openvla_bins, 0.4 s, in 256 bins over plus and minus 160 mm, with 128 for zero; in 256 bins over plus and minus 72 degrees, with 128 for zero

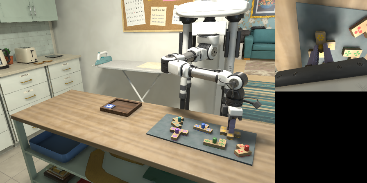R 413 167 885, 4 94 35, -24 35 -91, 15. Base. Camera 518, -5 -94 -34

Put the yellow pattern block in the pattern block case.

126 108 121 128 129 128 0 128 128 128
